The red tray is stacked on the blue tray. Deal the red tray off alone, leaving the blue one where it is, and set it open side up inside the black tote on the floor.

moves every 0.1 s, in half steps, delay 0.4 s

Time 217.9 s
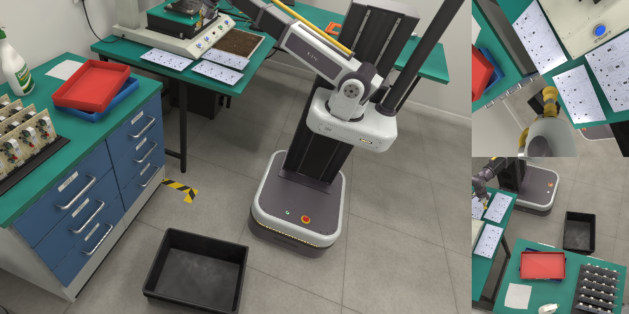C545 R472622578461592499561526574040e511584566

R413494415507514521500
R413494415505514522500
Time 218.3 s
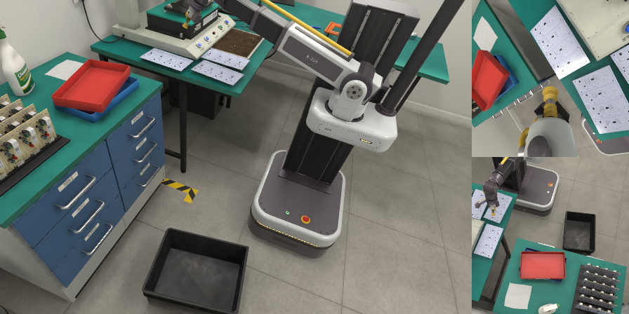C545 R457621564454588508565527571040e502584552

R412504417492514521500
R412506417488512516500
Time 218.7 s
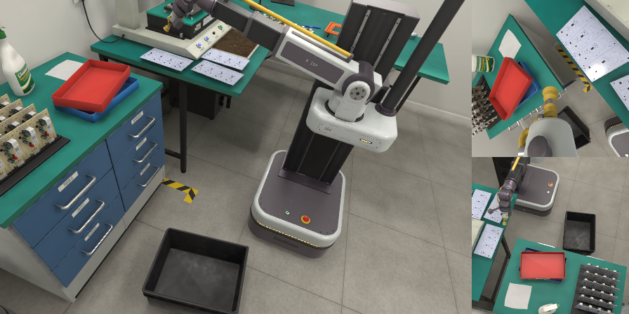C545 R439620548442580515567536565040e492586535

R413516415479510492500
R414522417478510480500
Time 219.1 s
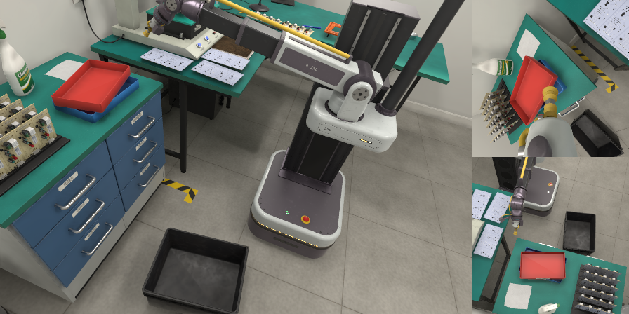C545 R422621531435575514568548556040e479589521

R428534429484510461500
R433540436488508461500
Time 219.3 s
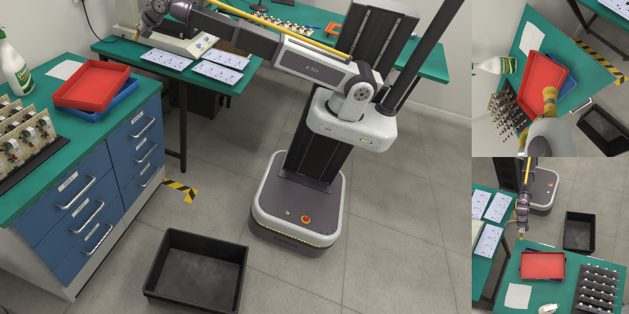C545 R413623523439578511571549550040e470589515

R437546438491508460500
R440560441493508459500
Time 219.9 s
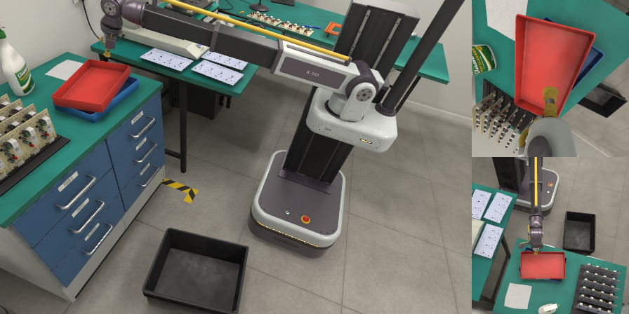C545 R392634503472596503590525537040e433590501

R486572487498500486500
R494556495
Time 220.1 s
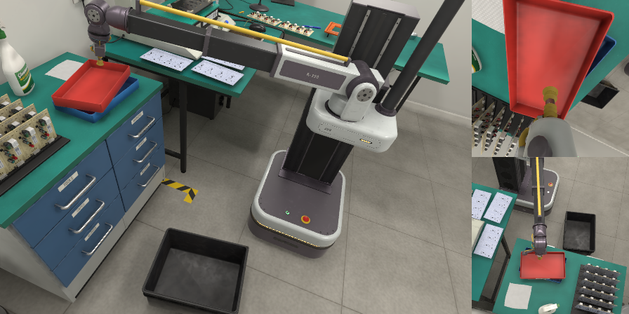C545 R387641498486599501593513534040e421594497

R499540497
R498522499
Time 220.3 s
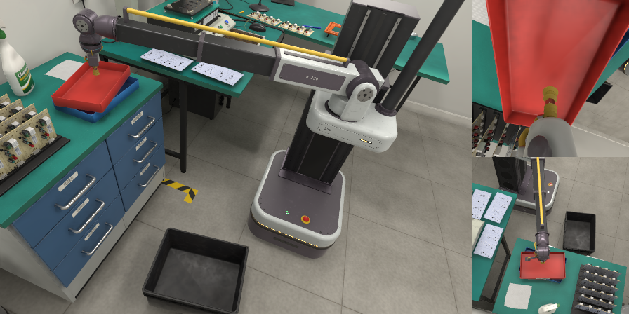C545 R383650495496600501594504534040e412602494

R500510500
hold
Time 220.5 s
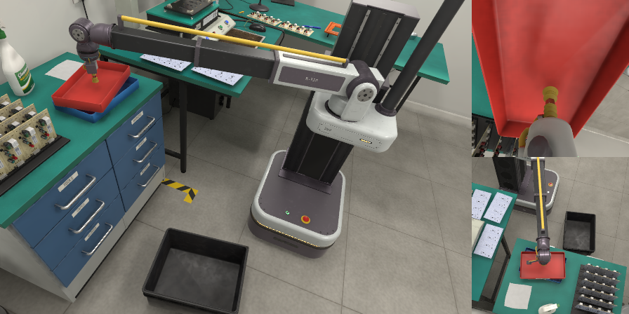C545 R382657494500600500594500534040e407608493

hold
R500500500500500500460
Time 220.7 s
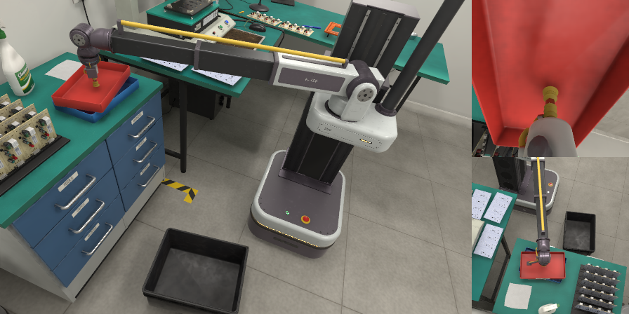C545 R382660493500600500594500534040e407612493

R499504502
R499506502
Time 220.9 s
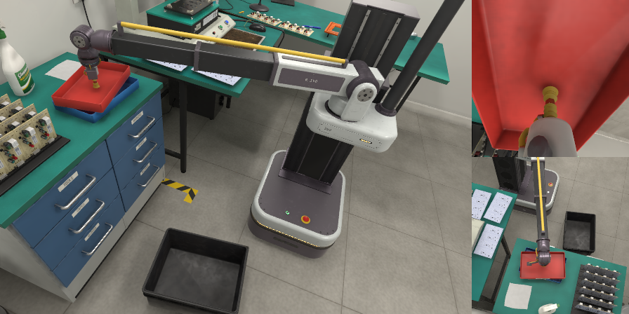C545 R382661493500600500594500534040e407613493

R496508503
R497508501
R496508503
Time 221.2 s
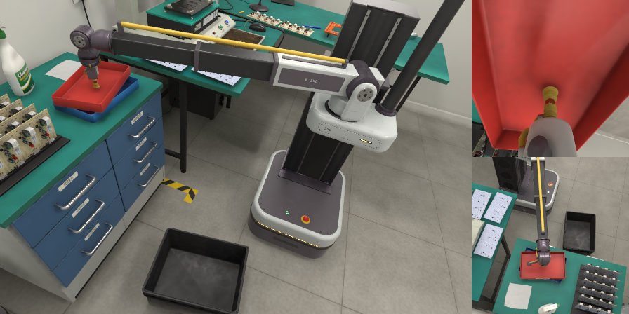C545 R382661493500600500594500534040e407613493

R499506502
R499512502
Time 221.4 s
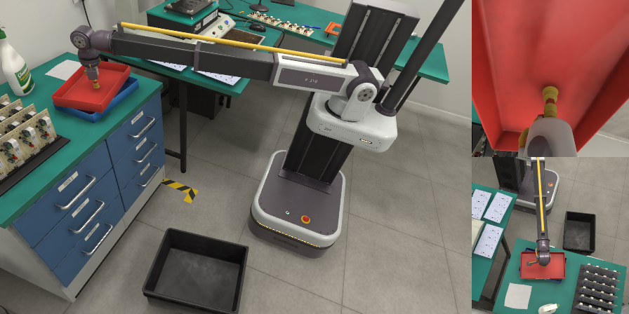C545 R382662494500600500594500534000e406614493

R500500500
hold
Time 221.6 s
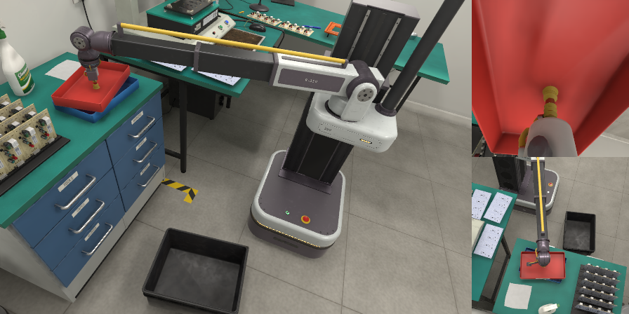C545 R381662494500600500594500534000e406615493

hold
R500500500
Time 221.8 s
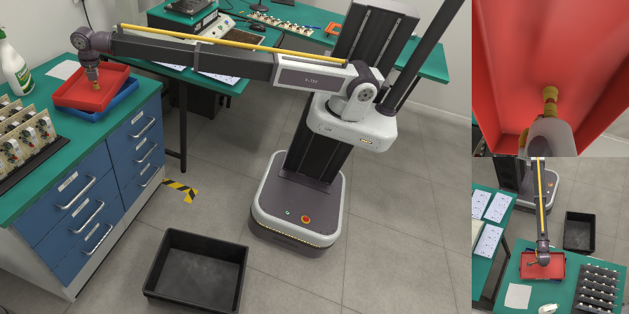C545 R381662494500600500594500534000e406615493

hold
hold
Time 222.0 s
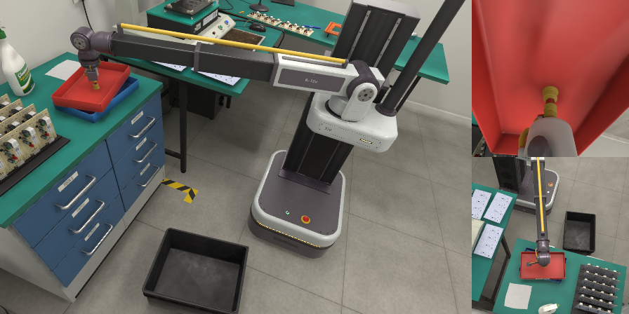C545 R381662494500600500594500534000e406615493

R499486502
R499470502
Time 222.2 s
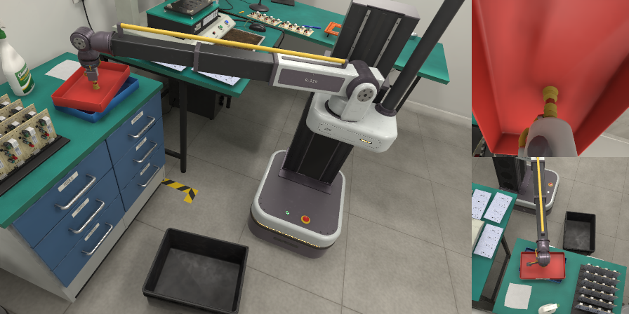C545 R381662494500600500594500534000e406615493

R503446499
R507430495
R520424486
R536428477
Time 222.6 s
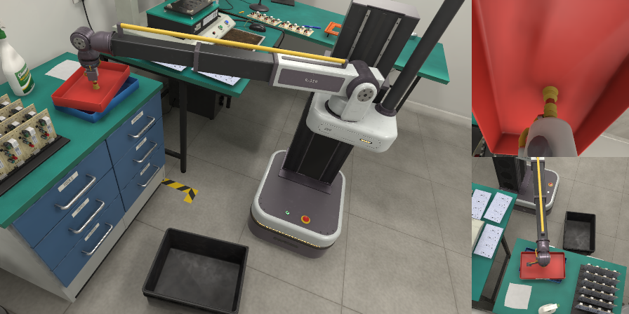C545 R381662494500600500594500534000e406614493

R545454471
R543474472
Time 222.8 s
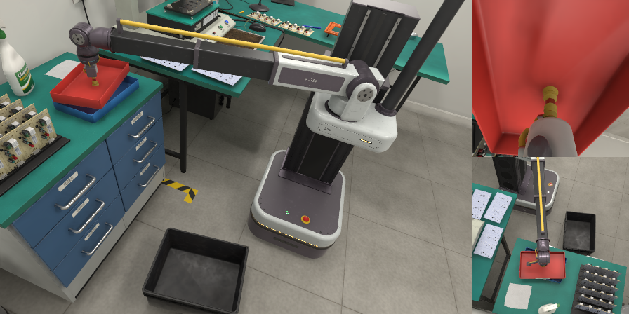C545 R381658494500600500594500534000e406610493

R527492482
hold
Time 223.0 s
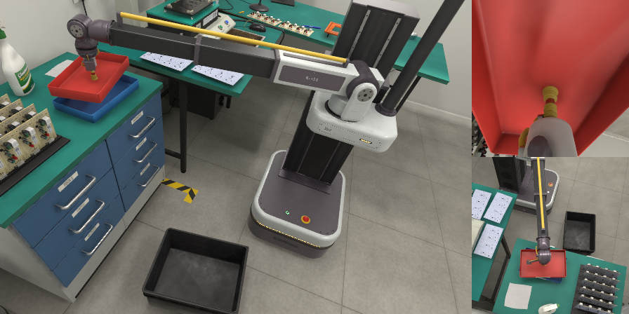C545 R383650493500600500594500534000e407603492

hold
R500500500
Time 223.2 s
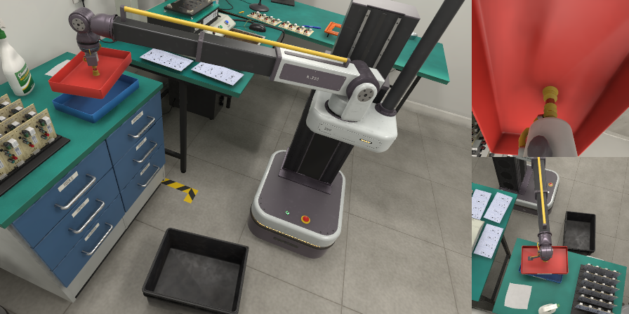C545 R387645490500600500594500534000e412599490

hold
R509498495
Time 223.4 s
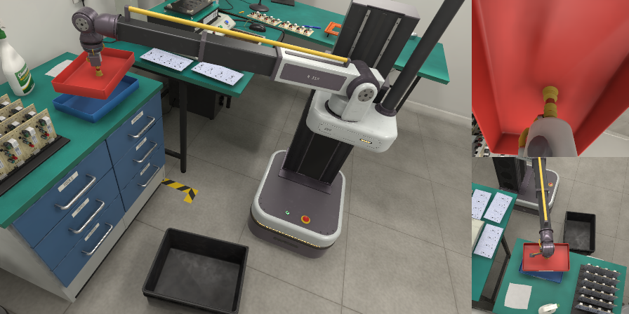C545 R390644488500600500594500534000e415598488

R520498486
R539498475500498500500
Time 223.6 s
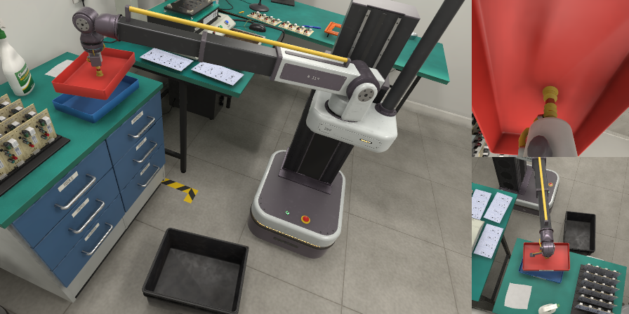C545 R390644488500600500594500534000e415598488

R556498463500494500500
R573498451500490500500
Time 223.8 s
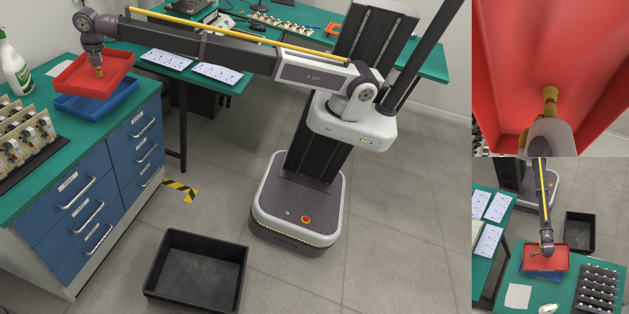C545 R391644488500600500594500534000e416598487

R588498439500486500500
R597498430500484500500
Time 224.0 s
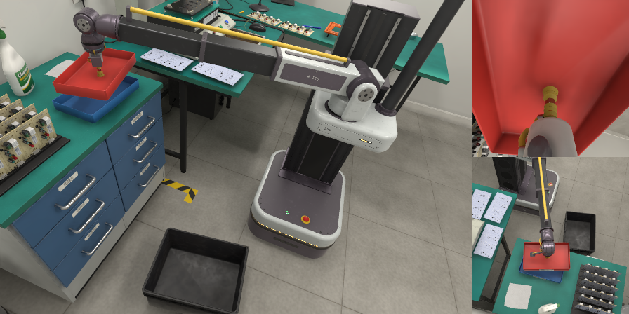C545 R393644486500600500594500534000e419598485

R601498427500482500500
R600498424500480500500
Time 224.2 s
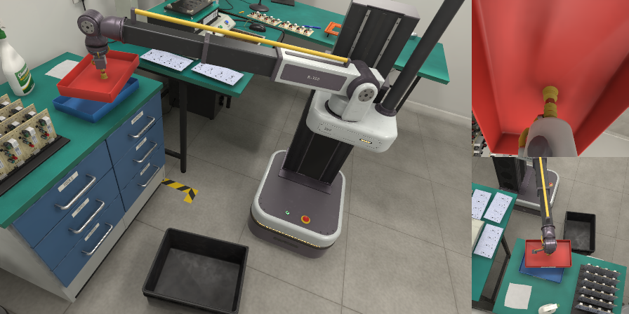C545 R397644483500600500594500535000e422598484

R597498425500478500500
R594498421500478500500
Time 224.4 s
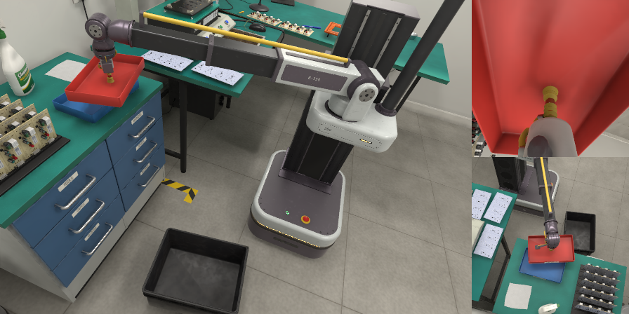C545 R407644476500600500591500541000e435598475

R593500419500476500500
R593500419500476500500
